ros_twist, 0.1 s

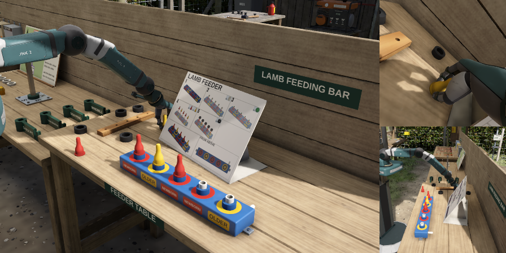R 765 225 22, 0 0 -100, 96 29 0, 25, tips 15 24 124, 24 64 125, 6 63 125. Base. Camera 168 -1169 698, 42 81 -41, 89 -45 1

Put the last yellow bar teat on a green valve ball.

twist: {linear: {x: 0.000, y: 0.000, z: 0.000}, angular: {x: 0.00, y: 0.00, z: 0.00}}
gripper: {position: 0.010}
thumb: {thumb_x: 0.000, thumb_y: 0.000, thumb_z: 0.000}
index: {index_x: -0.001, index_y: -0.011, index_z: -0.004}
middle: {middle_x: 0.001, middle_y: -0.011, middle_z: -0.004}
cmd_vel: {linear: {x: 0.000, y: 0.000}, angular: {z: 0.00}}
